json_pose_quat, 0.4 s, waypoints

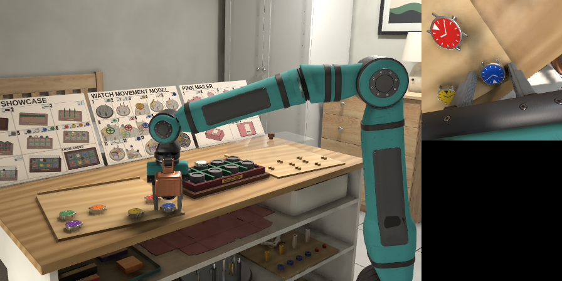R 640 198 26, 0 0 -100, -84 -54 0, 54. Base. Camera 47 1175 485, 42 -88 -23, -90 -43 1
{"arm": {"position": [0.640, 0.198, 0.026], "rotation": [0.002, -0.876, 0.482, 0.000], "gripper": 0.054}, "base": [0.000, 0.000, 0.000]}

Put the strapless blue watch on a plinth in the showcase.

{"arm": {"position": [0.640, 0.198, 0.027], "rotation": [0.002, -0.878, 0.478, 0.001], "gripper": 0.040}}
